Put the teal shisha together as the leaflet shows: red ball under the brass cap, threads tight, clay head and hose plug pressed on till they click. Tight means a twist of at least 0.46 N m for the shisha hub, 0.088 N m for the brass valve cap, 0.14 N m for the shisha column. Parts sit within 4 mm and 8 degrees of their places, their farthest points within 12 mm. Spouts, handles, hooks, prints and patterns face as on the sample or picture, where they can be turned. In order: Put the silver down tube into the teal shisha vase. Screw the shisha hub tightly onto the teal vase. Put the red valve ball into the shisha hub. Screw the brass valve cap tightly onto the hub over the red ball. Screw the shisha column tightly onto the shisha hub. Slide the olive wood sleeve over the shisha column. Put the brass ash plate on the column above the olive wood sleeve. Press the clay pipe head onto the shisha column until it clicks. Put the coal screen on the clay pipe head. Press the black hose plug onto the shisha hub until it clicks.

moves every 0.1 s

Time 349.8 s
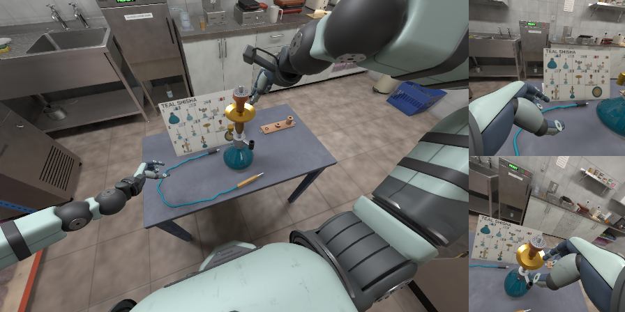C555 R512566347459591506514499599019t513517604i513561606m505536562r492534555e589525295 L433633329564563544556500417028t512489604i512433606m505463562r492466555e377570237 E481555

R475523502501496498500 L530516504498501504500
R470529503501495497500 L538520505497501505500
R467533504500494497500 L543522505497501505500
R467535504500494497500 L544523504497501505500
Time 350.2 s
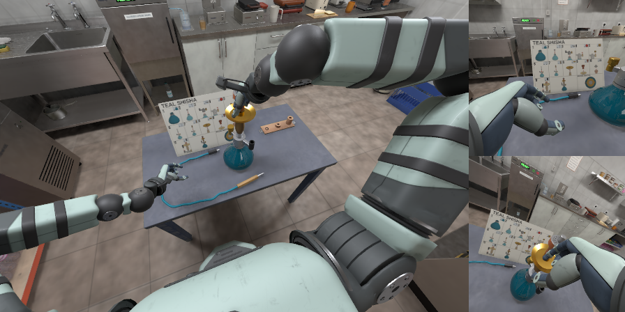C555 R499580349463593504507499600019t513517604i513561606m505536562r492534555e579524301 L450642331561569540555500417028t512489604i512433606m505463562r492466555e383572254 E481555

R467537506501494496500 L546523503497501506500e530515546
R469538507501494496500 L546523502497501506500
R470539508501494496500 L546523502496501506500
R472539509501493496500e467518523 L546522503496502507500
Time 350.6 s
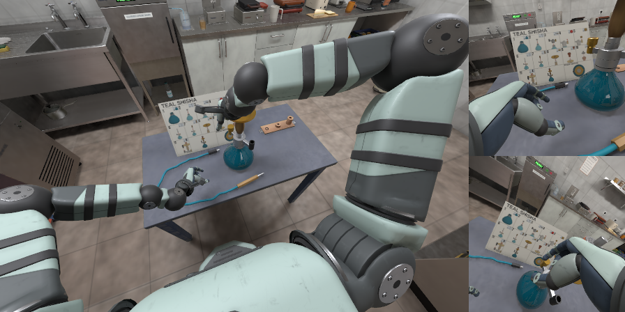C555 R485597352469595502497497600019t513517604i513561606m505536562r492534555e563526310 L470652332555576535554501416028t512489604i512433606m505463562r492466555e398578273 E481555

R474540509501493496500 L546522503496502508500
R474541510501494496500 L546522503495502509500e546532525
R475542510501494497500 L547521504494502510500
R475542510500494497500 L546521504494502510500
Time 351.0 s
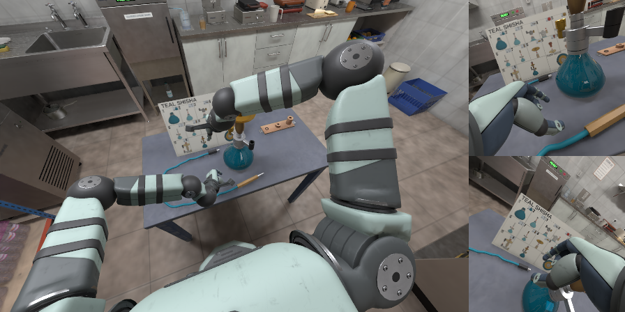C555 R474616357475597500487497599019t513517604i513561606m505536562r492534555e549536318 L490663334545585527551501414028t512489604i512433606m505463562r492466555e418591285 E481555

R476543510500494496500 L545521503495501509500
R478543511501494496500 L541521502496501508500
R479543512501494497500 L533517502497502507500
R480543513501494497500 L524511502498501505500
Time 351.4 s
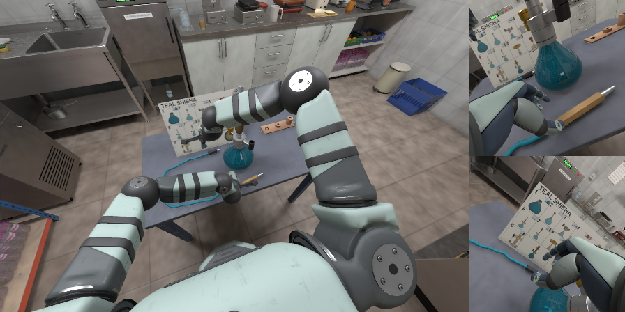C555 R464635362480598498478497598019t513517604i513561606m505536562r492534555e535548323 L506671335536591521549501413028t512489604i512433606m505463562r492466555e440599289 E481555

R482544514501494496500 L513505500
R484544516501495496500
R489543519501495496500
R493543523501494496500
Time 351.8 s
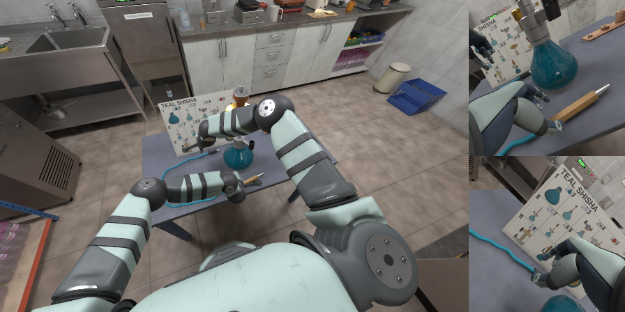C555 R459655371487599498470498595019t513517604i513561606m505536562r492534555e525563324 L509672336535591521549501413028t512489604i512433606m505463562r492466555e445601289 E481555

R499540526501494497500
R503536526501494497500 L500500499
R504529521500495497500
R503520515500497498500
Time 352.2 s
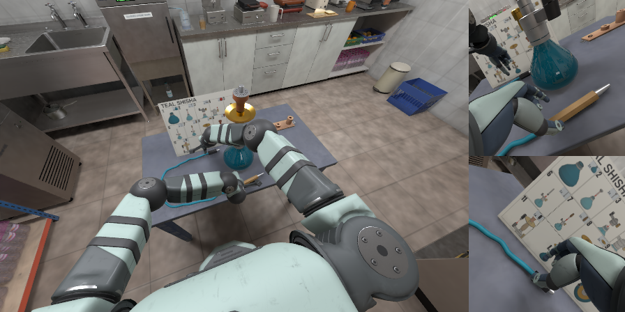C555 R459669381492600497461500592019t513517604i513561606m505536562r492534555e518580321 L508672335535591521549501413028t512489604i512433606m505463562r492466555e445601289 E481555

R502510508
R501502501501500500500
hold
hold
